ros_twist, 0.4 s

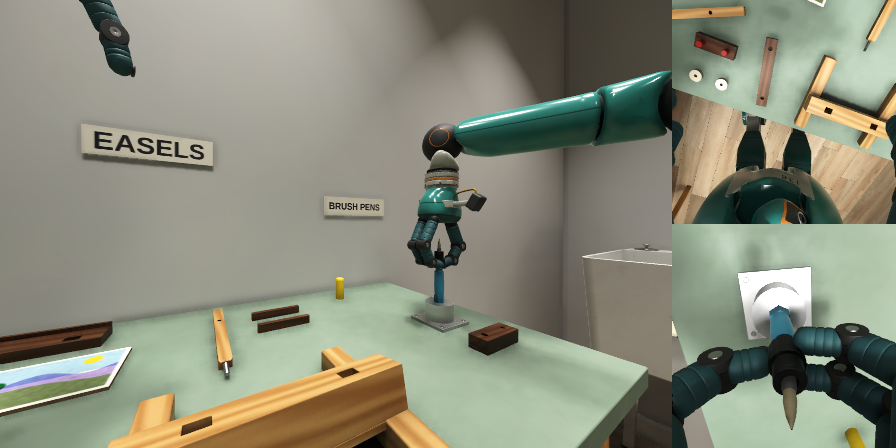R 327 -517 96, 0 8 -100, 32 94 8, 9, tips 0 -15 129, 12 13 130, -12 9 130. L 439 -15 325, 0 0 -100, 0 -100 0, 126, tips 0 75 145, 12 -74 147, -12 -74 147. Base. Camera 158 -66 181, 69 -73 -1, -73 -69 0

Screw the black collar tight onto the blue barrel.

right_twist: {linear: {x: -0.003, y: -0.001, z: -0.001}, angular: {x: 0.02, y: -0.03, z: -2.06}}
right_gripper: {position: 0.000}
right_thumb: {thumb_x: 0.000, thumb_y: 0.000, thumb_z: 0.000}
right_index: {index_x: 0.000, index_y: 0.000, index_z: 0.000}
right_middle: {middle_x: 0.000, middle_y: 0.000, middle_z: 0.000}
left_twist: {linear: {x: 0.000, y: 0.000, z: 0.000}, angular: {x: 0.00, y: 0.00, z: 0.00}}
left_gripper: {position: 0.126}
left_thumb: {thumb_x: 0.000, thumb_y: 0.000, thumb_z: 0.000}
left_index: {index_x: 0.000, index_y: 0.000, index_z: 0.000}
left_middle: {middle_x: 0.000, middle_y: 0.000, middle_z: 0.000}
cmd_vel: {linear: {x: 0.000, y: 0.000}, angular: {z: 0.000}}
